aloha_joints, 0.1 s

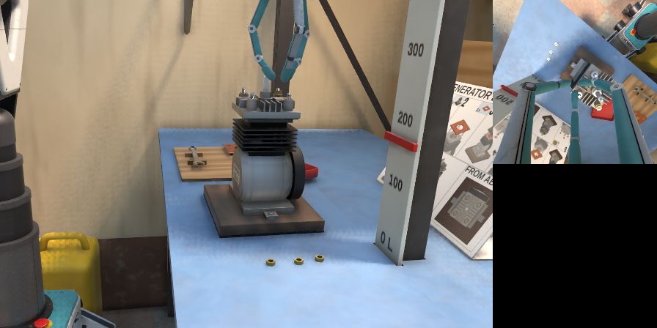R joints 105 45 -86 75 -87 107 110, 602 -264 1049, -3 -4 -100, -18 98 -4, 19, tips 0 -16 199, 14 8 200, -13 8 200. Torso joints 310. Camera 443 -1052 1121, 13 95 -29, 99 -12 5
[1.831, 0.788, -1.493, 1.315, -1.519, 1.861, 1.923, 0.11, 0.000, -0.016, 0.199, 0.014, 0.008, 0.200, -0.013, 0.008, 0.200, 0.310]

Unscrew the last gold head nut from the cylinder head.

[1.856, 0.632, -1.496, 1.235, -1.493, 1.885, 2.437, 0.11, 0.000, -0.016, 0.199, 0.014, 0.008, 0.200, -0.014, 0.008, 0.200, 0.310]
